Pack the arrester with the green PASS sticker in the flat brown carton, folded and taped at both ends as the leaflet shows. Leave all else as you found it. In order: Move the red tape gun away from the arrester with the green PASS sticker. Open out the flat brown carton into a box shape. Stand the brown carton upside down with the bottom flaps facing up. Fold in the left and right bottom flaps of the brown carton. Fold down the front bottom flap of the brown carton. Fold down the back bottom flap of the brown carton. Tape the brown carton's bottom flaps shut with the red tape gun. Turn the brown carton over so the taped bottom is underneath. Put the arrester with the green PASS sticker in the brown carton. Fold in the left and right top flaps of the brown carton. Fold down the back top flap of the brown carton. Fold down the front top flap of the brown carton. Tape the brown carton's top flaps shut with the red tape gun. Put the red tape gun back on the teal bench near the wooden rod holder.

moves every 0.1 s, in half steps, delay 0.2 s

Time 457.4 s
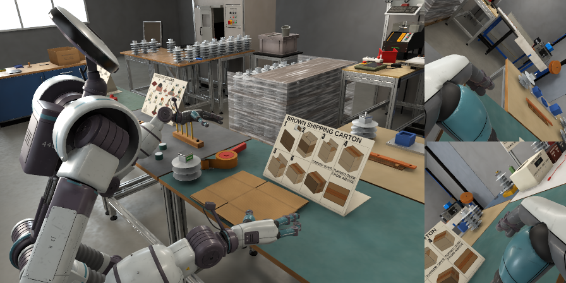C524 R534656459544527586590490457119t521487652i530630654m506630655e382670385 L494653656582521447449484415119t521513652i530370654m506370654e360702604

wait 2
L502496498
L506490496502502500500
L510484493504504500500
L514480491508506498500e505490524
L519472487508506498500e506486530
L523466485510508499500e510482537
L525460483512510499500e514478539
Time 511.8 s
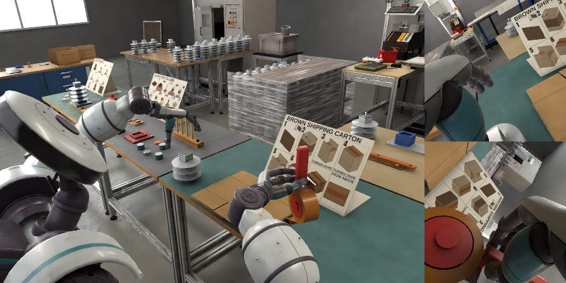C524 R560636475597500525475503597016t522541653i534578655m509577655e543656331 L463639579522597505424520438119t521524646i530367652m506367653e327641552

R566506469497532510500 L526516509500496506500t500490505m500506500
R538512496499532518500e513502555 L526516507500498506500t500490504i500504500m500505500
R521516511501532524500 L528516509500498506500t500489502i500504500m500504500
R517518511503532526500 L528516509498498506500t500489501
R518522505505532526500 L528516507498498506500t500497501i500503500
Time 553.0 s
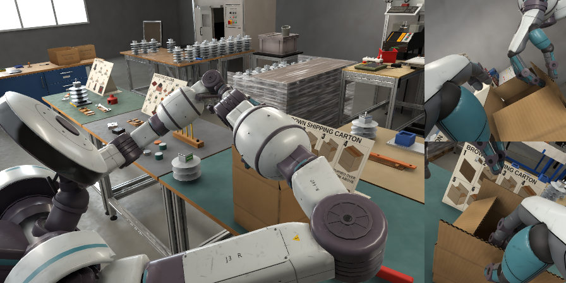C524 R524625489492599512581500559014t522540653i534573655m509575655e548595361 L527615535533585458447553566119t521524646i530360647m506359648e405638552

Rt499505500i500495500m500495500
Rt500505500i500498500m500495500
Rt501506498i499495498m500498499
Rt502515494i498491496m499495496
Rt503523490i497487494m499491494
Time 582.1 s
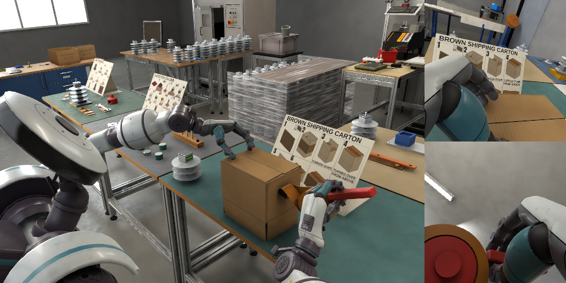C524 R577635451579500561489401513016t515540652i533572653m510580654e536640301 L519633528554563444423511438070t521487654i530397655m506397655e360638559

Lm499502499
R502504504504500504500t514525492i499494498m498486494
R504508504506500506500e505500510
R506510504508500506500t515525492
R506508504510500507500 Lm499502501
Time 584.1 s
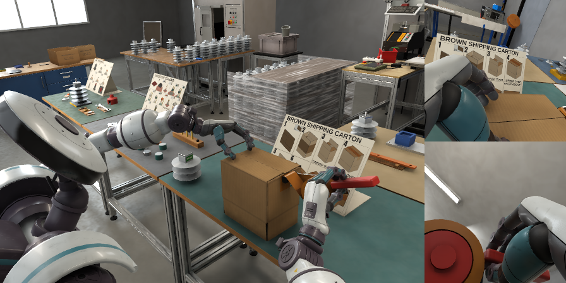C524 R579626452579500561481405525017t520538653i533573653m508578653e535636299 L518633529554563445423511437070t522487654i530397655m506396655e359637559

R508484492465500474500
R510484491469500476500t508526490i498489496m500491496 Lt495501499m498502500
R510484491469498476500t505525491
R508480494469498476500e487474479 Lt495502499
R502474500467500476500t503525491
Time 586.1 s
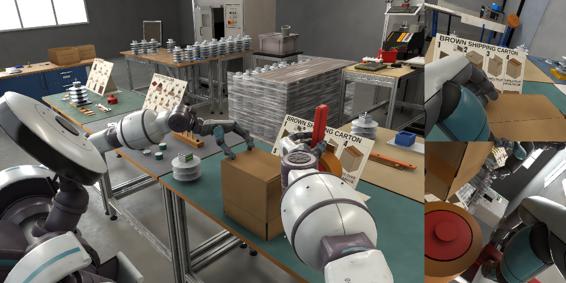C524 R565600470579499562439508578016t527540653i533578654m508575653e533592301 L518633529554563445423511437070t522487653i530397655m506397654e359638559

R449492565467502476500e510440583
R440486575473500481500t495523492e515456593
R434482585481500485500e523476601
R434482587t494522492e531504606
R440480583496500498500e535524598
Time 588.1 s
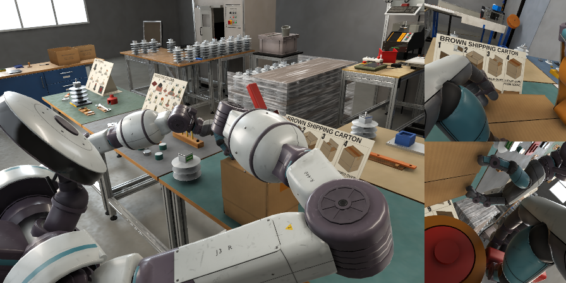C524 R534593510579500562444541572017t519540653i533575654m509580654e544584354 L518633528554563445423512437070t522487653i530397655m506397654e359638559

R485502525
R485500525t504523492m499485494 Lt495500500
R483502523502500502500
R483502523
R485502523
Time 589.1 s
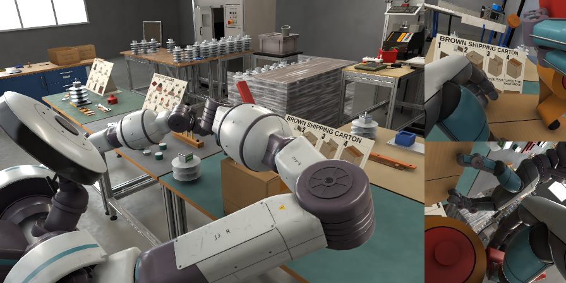C524 R526593521579500561444540573017t519540653i533575654m510580654e543582367 L518633528554564446423512437069t521487653i530397655m505398654e360637559

R481498521t506523492i499492497 L425500442522508495500t503500500m501498500
R479500521 L417506438522510495500t504500500
R481500523 L429510446524510491500
R483502523 L448512459527510487500e440494491
R485500523 L461516470529510483500
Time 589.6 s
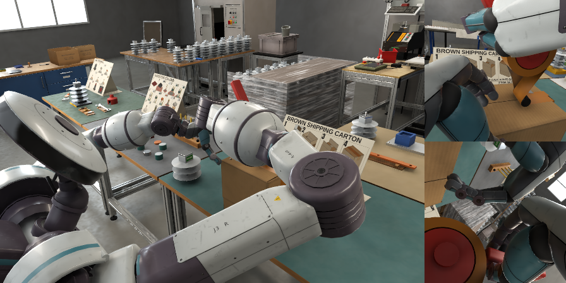C524 R521594527579500562444540572017t519540653i533575654m510580654e542582374 L504631517554571455421525445070t520487653i530397655m506397654e349635558

R483500523 L465516474531510482500
R481500523 L473518481529508479500
R483500523e493496528 L487518489527506477500
R483500523e493494524 L500520494527502475500
R485502523t507523492m498484493e493496524 L506520496527500475500
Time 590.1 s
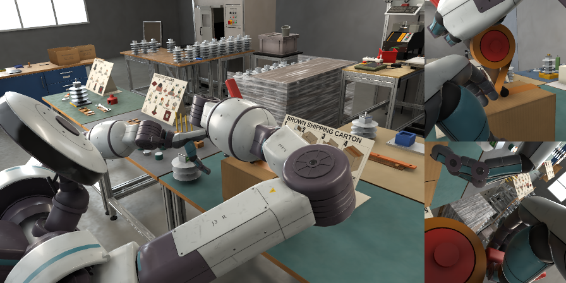C524 R517594532579500561444540572017t520540653i533575654m510580654e541581381 L495634511563572470423550460070t521487653i530397655m506397654e336636555

R483504521e493498526 L506522496525500473500
R481500523 L506520498523500473500
R481498523502500502500 L517520487523496477500
R483502523 L538518470523492483500
R485502521 L554516457521488485500
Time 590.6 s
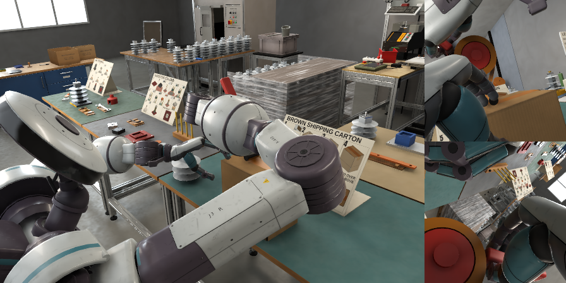C524 R513593538579500561444540572017t520540653i533574653m509580654e538579388 L497639511578561485437573474070t521487653i530397655m506397654e332645553

R487502521 L560514453519488487500e598582495
R483500523 L548522462514490491500e577566492
R481500523 L529530477
R483500517t508524492i499493498 L512530493
hold
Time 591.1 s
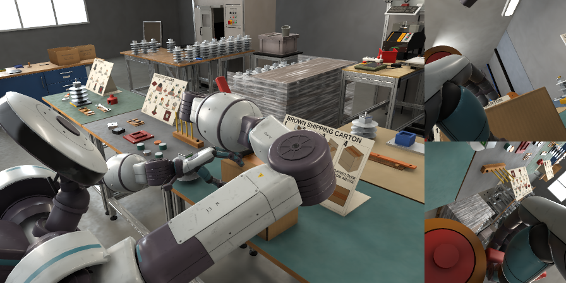C524 R509594544579500561444539573017t519540653i533574653m509580654e536579395 L509643502584554501447583482070t521487653i530397655m506397654e350664552

hold
Lm500504500
Lm500505500
R500502502 L502506500
R493504510500500500500 Lm500506500
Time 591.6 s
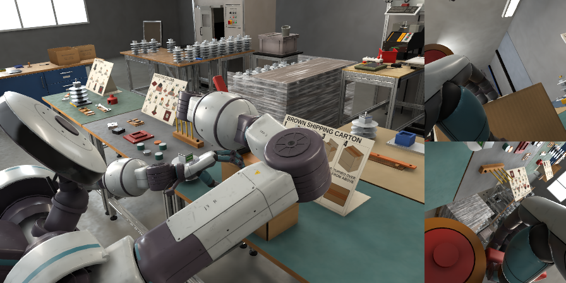C524 R507593545579500561444539573017t520540653i533574654m509580654e535579397 L509645501585553502448584482072t521487653i530396655m506394654e352668551

R487504515498500498500 Li501502500
R483504521496500498500t509524492 Lm500507500
R483502521494500496500
R489504515485500487500e473462521 Lm500508499
R493504512475500479500e465448520
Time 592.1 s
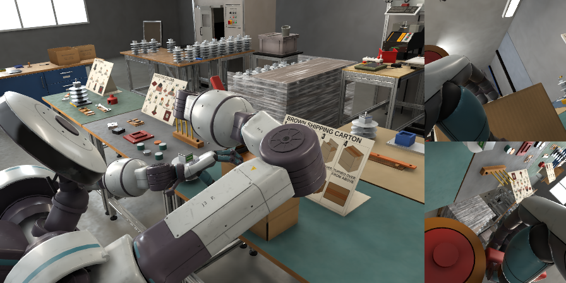C524 R504594548579500561444542571017t520540653i533574654m509580654e533578400 L509645501585553502448584482071t521487653i530397655m505394655e352668550

R493502510467502476500e469466528 Lm501509499
R493504510465502476500e474486537 Li499501499
R493504510465500476500e478500541
R489506517467500474500t503524492i498490497m499489495e472496547 Lm500509500
R468518540471500477500e460514576 Lm500510500
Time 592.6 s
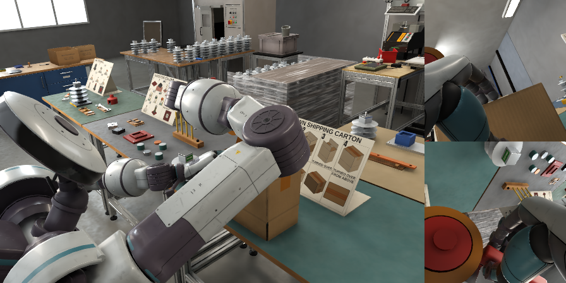C524 R502595551579500562457571556016t526540653i533577654m508576653e525570409 L509645501585553502448584482071t521487653i530397654m506395654e352668550

R449532563473502479500t499523492e443520601
R442558569475502481500 Li500500501
R451574560475502481500 Li500499501
R462588544477500481500t496522492i499486495m500492496 Lm500510499
R468592534479500481500t491520493i499483495e466564572 Lm500511499
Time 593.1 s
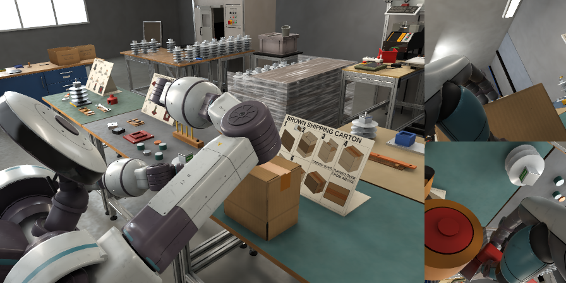C524 R491606564579500561471589536015t531542653i532581655m508573652e513574430 L509645501585553502448584482071t521487653i529397655m506395655e352668550

R470598531479500483500e478596571
R475602527479500485500t490520493e485614565
R485594515483500485500e490596546 Lm500511498
R496582502485500487500t489520493e496580530
R500546496481500483500e489546521 Lm499512498
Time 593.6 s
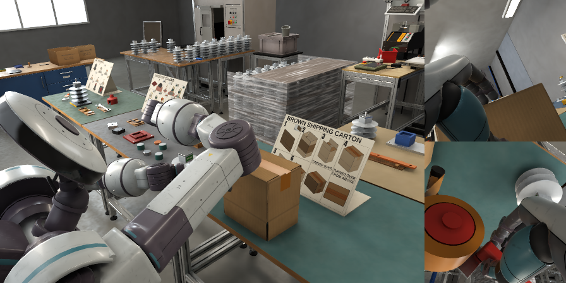C524 R485627571579500562483596521015t530542653i532581655m508574652e507591443 L509645502585553502448584483071t521487653i529397655m506396655e352668550

R500516496473500479500t488520493m500494497e475514527
R496498500469500476500e465492526
R496498502469502476500t488520492e463496528
R500500502469502474500e463504528
R500502500471502477500
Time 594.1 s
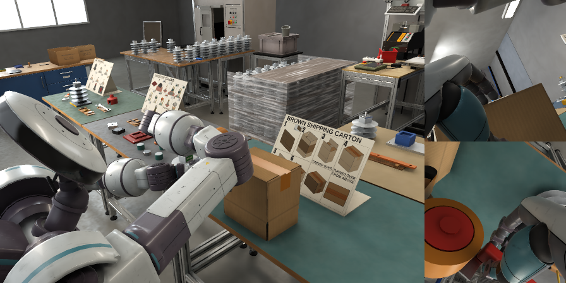C524 R484636570578500562498600502016t527542653i532580655m508575652e504601450 L509645501585553502448584483071t521487653i529397655m505396654e352668550

R502500500481502485500t488520492i500484495 Lm500512498
Rt487520492i501485495
R504498496 Lm500513498
hold
hold
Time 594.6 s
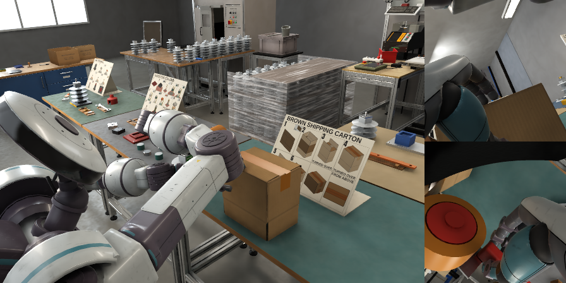C524 R484636571579500562510599488016t528542653i533582655m508574652e498601454 L509645501585553502448584483071t521487653i529397655m506396654e352668550

R502500498496500498500
R502502498494500496500
R500506498492500494500
R500508500490500492500
R498506500490500493500t486520492m501494498 Lm499513498
R500494498492502494500 Lm499514498
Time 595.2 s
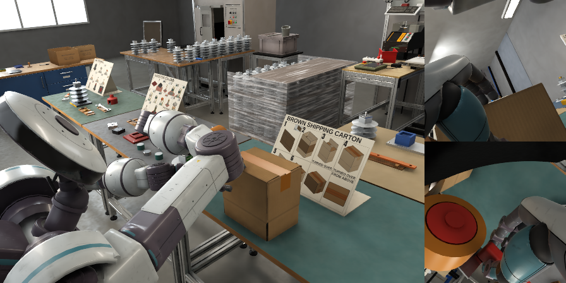C524 R483637571579500562511598487016t528542653i533582655m508574652e497601455 L509645501585553502448584483070t521487653i529397655m506396654e352668550

R502480496494502496500
R506472496494502496500
R506470496494500496500
R506472498
R504472498494500496500
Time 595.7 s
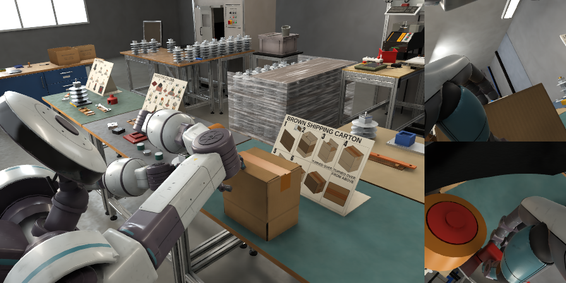C524 R483635571579500562514598483016t527542653i533582655m509575653e495600455 L509645501585553502448584483070t521487653i529397655m506396654e352668550

R506472496494502496500
R504474496
R506480496502502500500
R506488498510500507500m500495498 Lm500514498
R506492498521500517500
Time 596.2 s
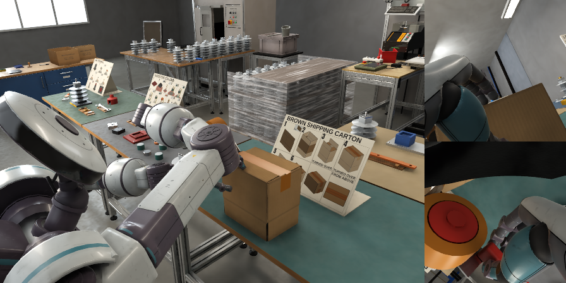C524 R483628571579500562515597481016t527542653i533582655m509574653e495596455 L509645501585553502448584483070t521487653i529397655m506396654e352668550

R504494500533500526500i499482495
R502494500539500530500 Lm499514498
R500488502541500530500
R502464498537500528500t491519492i498486495m500490496e540500470
R504436494533498524500e534456460 Lm500514498
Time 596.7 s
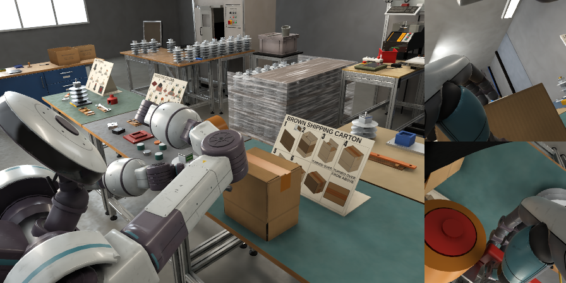C524 R483626571579500561495600506017t521542652i535579655m509579654e504603450 L510645501585553502448584483070t521487653i529397655m506397654e352668550

R508416490531498522500e529420451
R507412488531498524500e528436453
R511416485529498523500e534482462
R517418479529498523500
R530422461529500523500
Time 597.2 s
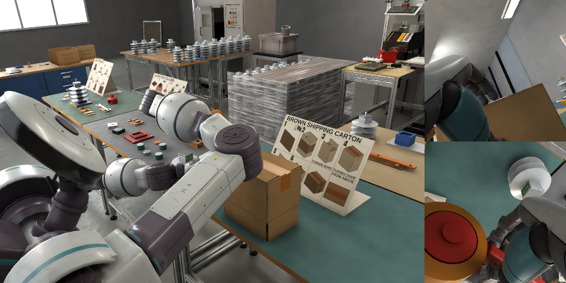C524 R484610569579499561474590535017t520542652i534579654m510579654e512592440 L509645501585553502448584483070t521487653i529397655m506397655e352668550

R541422444529500521500
R550428428527500519500
R556434423525500517500
R556438421523500517500t495519493e563508411
R558442419523500517500
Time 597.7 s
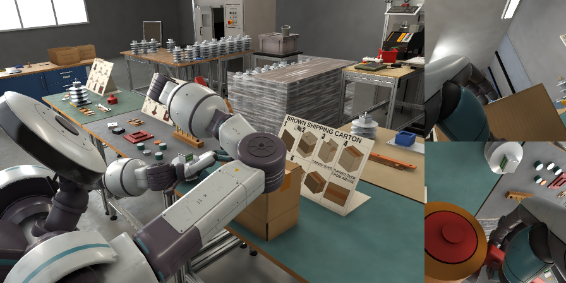C524 R491592558579500561459574554017t520542652i534578654m510579654e524595428 L509645501585553502448584483070t521487653i529397655m506397655e352668550

R558450415523500517500
R562462413521502515500
R565478411519504513500
R567490409517504511500
R569500407515504511500e541542396
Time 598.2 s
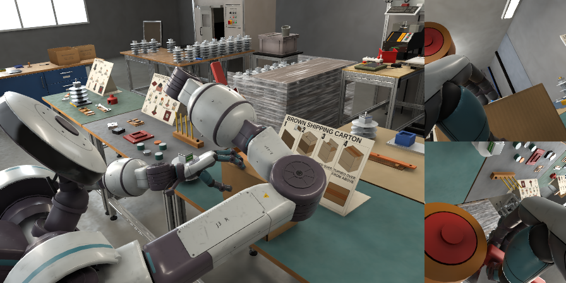C524 R506579537579500561448553567017t520542652i535578654m510578654e538600405 L509645501585553502448584483070t521487653i529397655m506397654e352668551

R569500407515506511500t496519493i498487496m498490496e535538394 L500504504
R567502407515506511500e530538391 L485476515494500506500
R567502409515506511500e523540393 L464446532490500507500
R567500407516506509500e518542391 L441442557484500509500m499508498
R565498407516506509500t497520493m500489496e512538388 L426458574477502511500m500493501
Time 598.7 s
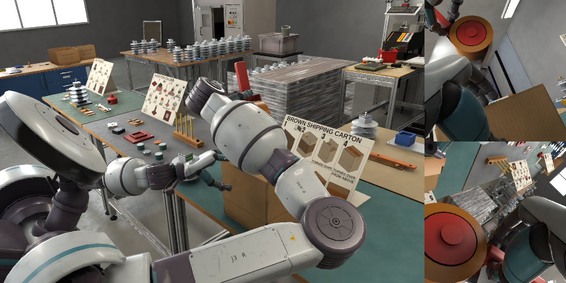C524 R522578513582499558446537576017t520542652i535578654m509578654e548611379 L509643502585553501448583483067t521487653i529397655m506402654e351666551

R563496405515506511500 L422476586473502513500m500488502
R565498405515506511500 L429484591473502515500m501489502
R567500407517506511500 L463496590473494517500
R569504407517506511500t498520493 L504508588471488521500m500498500
R569508409515504511500 L540522582471482523500e543488516
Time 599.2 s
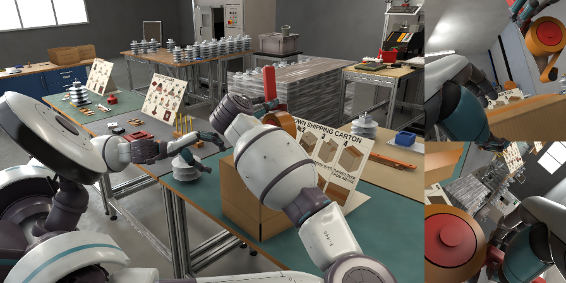C524 R540578487584499554448518583017t520541652i535578654m510578654e550624345 L491634522578561489439572467069t521487653i529397655m506398655e323641551

R569516411513504511500 L558526581475480525500
R562536419514504509500e466528378 L562528575477478525500
R556562431510504507500t499520493e462532386 L557524569479478523500
R544588452506502502500 L536516544485484515500
R532602470 L515508519
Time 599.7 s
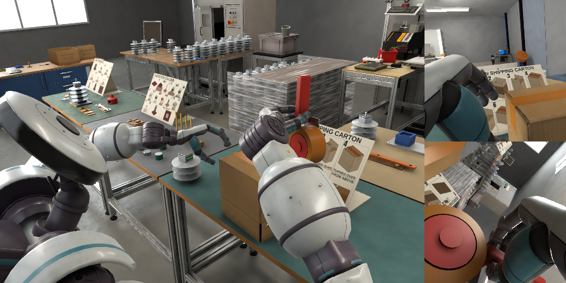C524 R555582467586500551449503586017t519541652i535577654m510578654e545630321 L499639540568571484434551445070t521487653i529397655m506397654e334640554

R525608481t500521493
R521602485
R512568491 L500498498502500500500
R504528494
L500500500
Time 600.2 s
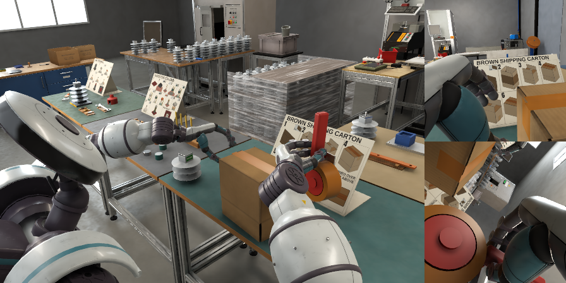C524 R564606459587500550450500587017t520541652i535577654m510578653e537640303 L504641546565575484435543437070t521487653i529397655m506397654e340640556

R498498502t501521493i497488496
hold
hold
hold
R500496498
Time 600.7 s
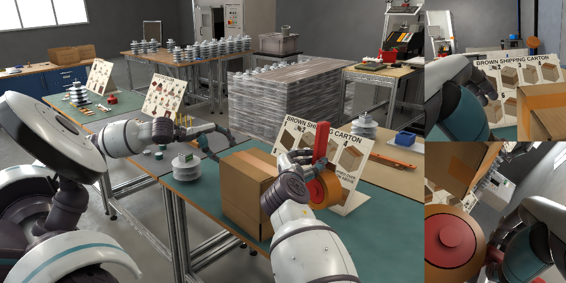C524 R564610458587500550450500587017t521541653i534577654m510577653e536642302 L504641546565575484435543437070t521487653i529397655m506397654e340640556

hold
hold
hold
R510526507500514498500
R519552513498526496500
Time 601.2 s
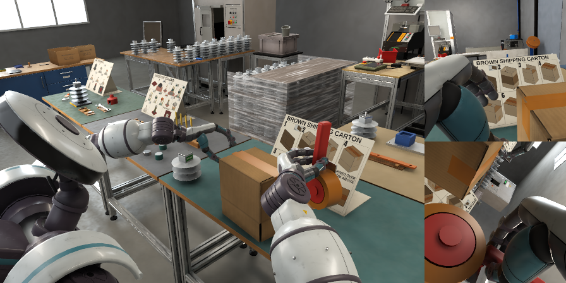C524 R564610458587500550450500587017t521540653i534577654m510577653e536641301 L504641546564575484435543437070t521487653i529397655m506397654e340640556

R527572519498534494500
R529568520500536492500e513570565
R527568517500536494500e508574571
R525566517500536494500e504574572
R525568517498536494500e500574576
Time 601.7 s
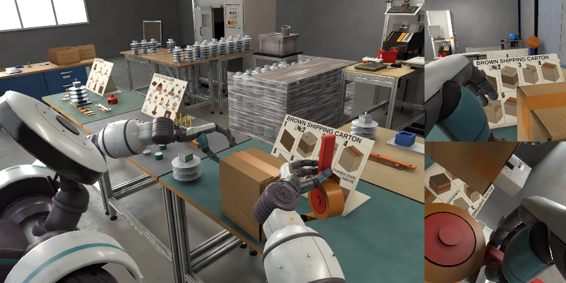C524 R571623461596496529471502596017t521540653i534577654m510577653e539657315 L504642546564575484435543437070t521487653i529397655m506397654e341641556

R525566519498536494500t501522493i498487495e498570576
R525550517500534506500e502554580
R523530513501532518500e506534582
R522518507503532524500e508522581
R520518505503532526500e506516578
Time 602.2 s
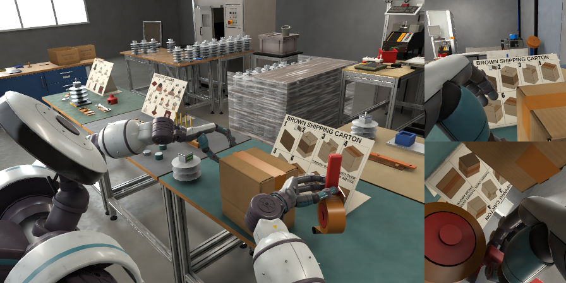C524 R578638464600497501500502600017t522540653i534577654m510576653e539671334 L504642546564575484435543437070t521487653i529397655m506397654e341641556

R518522501505530526500e502516572
R518524497507530526500e501516566
R522522491509528528500e499514554
R529516485511526529500e500508542
R535512478512522531500e499504526
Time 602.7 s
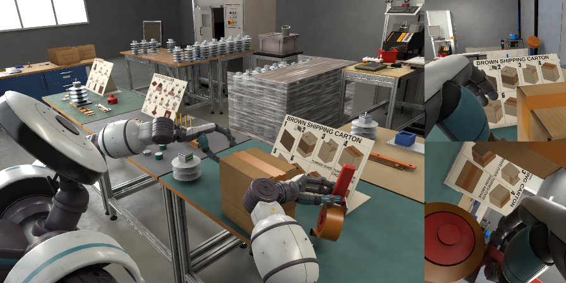C524 R583645463595519476525501597017t522540653i534577654m510576653e539675350 L504642546564575484435543437070t521487653i529397655m506397654e340641556

R537512472514520533500e499504516
R536514470516518533500e500502508
R534518468516518531500m499493497e498506504
R532522466516518531500
R528524463518518531500
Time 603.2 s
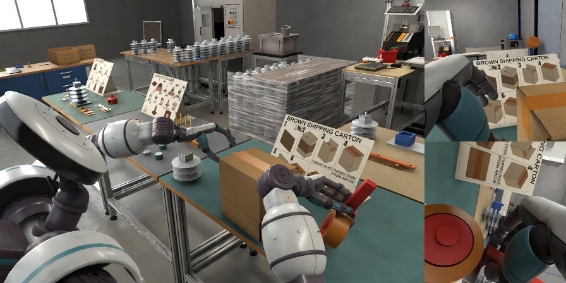C524 R591650457582544465540499592017t522540653i533577654m510576653e539676354 L504641546564575484435543437070t521487653i529397655m506397654e340641556

R524530463520518531500
R522532465521516529500
R524538467520512531500
R528542469522508531500
R527546471524504531500
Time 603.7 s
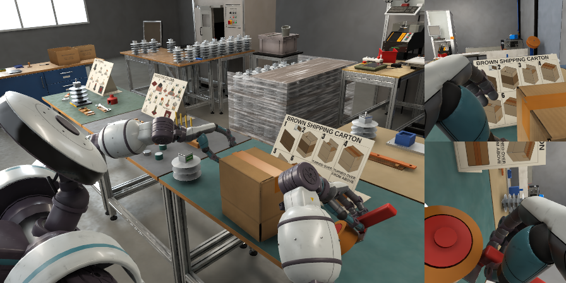C524 R597658448562569463554496584017t522539653i533577654m509575652e537680352 L504641546565575484435543437070t521487653i529397655m506397654e340641556

R525550471524504531500
R521554473524504531500
R519556477524504531500
R515560481524504531500
R513560483525504529500
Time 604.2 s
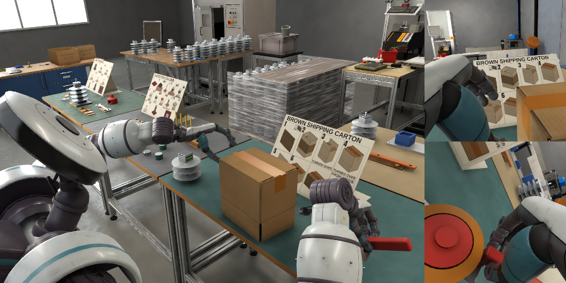C524 R603672441536591479560494580017t522539653i533577653m509575652e531689346 L504641546565575484435543437070t521487653i529397655m506397654e340641556

R509564484525504529500t501524492m499494499
R505560486523504527500
R500540492515502519500
R500516498
hold
